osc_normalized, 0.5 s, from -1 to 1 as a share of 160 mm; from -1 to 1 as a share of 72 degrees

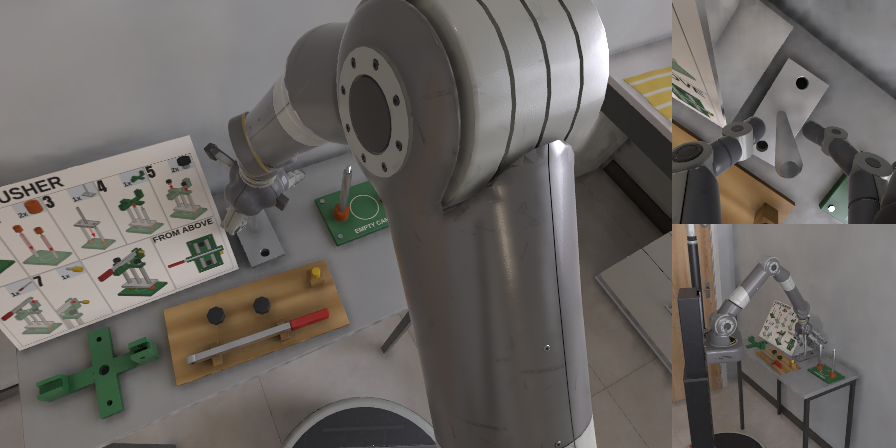R 594 281 101, 17 19 -97, 81 -59 3, 38, tips 0 -32 176, 30 125 157, 0 29 178, -30 125 157. Base. Camera 169 170 804, 49 -8 -87, -4 -100 7

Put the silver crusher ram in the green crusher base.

[-0.001, 0.002, -0.037, 0.000, 0.000, 0.000, 0.61, 0.000, 0.029, -0.004, 0.000, 0.000, 0.000, 0.000, -0.026, 0.004, 0.000, 0.000, 0.000, 0.000, 0.000, 0.000]
